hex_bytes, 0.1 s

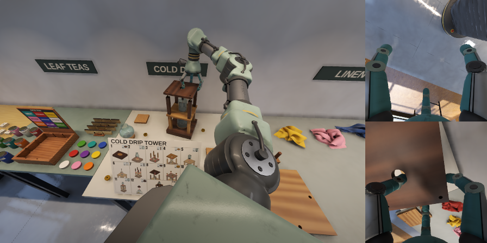R 52 353 690, -4 100 -3, 90 5 44, 84, tips 0 -50 146, 44 25 146, -43 24 146. L -354 322 -495, 0 100 0, 55 0 84, 142, tips 0 82 147, 71 -41 147, -71 -41 147. Base. Head -57 43. Camera 695, 0 69 73, 100 0 0

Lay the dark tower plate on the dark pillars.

80080281B800800800839800800800800800800800800800800800800800800800000800800800800800800800800800800800800800800
